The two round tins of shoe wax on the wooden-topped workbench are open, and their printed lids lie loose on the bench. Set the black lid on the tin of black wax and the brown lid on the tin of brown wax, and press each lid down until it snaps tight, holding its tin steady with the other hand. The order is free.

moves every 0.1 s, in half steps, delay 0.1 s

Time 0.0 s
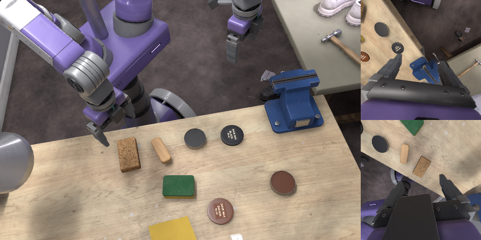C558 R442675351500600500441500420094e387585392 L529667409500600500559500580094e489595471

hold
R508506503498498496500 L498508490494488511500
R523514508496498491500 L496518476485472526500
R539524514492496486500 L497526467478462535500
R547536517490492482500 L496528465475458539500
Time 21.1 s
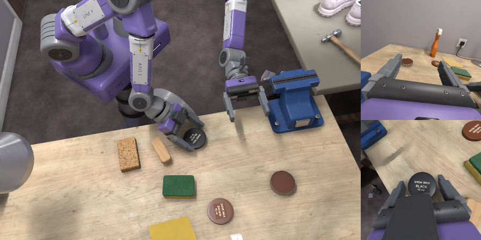C558 R493724368566570474463500407093e458613412 L534697370515500401401500485094e525662494

R516454467
R538456447
R556464432e478486464
R570474431501500502500e489500464
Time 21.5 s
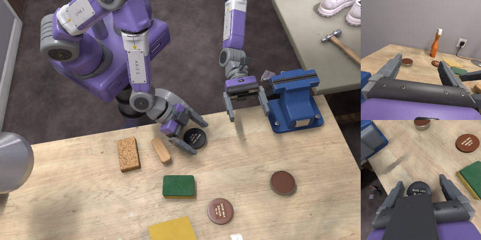C558 R497716361566570474463500407094e453607408 L534697370515500401401500485094e525662494

R576482435
R581486439
R584490442
R586496448e505538450
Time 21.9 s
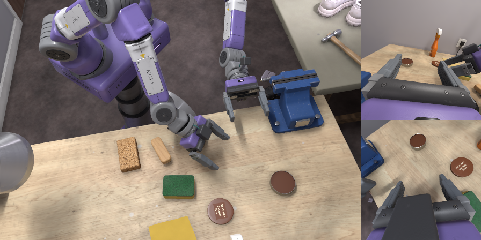C558 R516711344566571474463500407094e451611395 L534697370515500401401500485094e525662494

R586500452e507546449
R582500458e507550449
R579502462e521558473
R583506464e546576506
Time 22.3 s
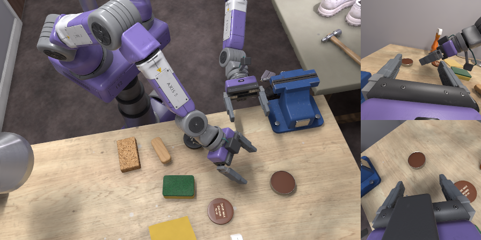C558 R532711335566571474463500407094e452619387 L534697370515500401401500485094e525662494

R588510473500500500500
R577512491
R556514504
R531508506
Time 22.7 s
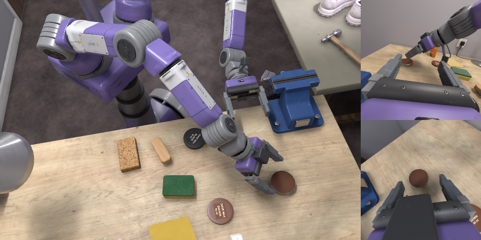C558 R550712328566571474463500407094e462637390 L534698370515500401401500485094e525662494

hold
hold
hold
hold
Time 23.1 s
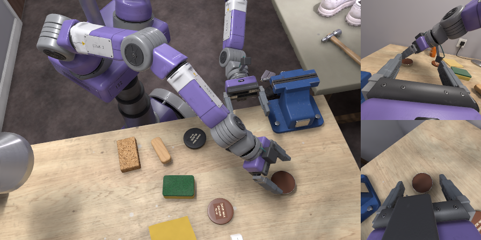C558 R554713329566571474463500407094e464642391 L534697370515500401401500485094e525662494

R506524499
R514546498
R517554495
R517546495
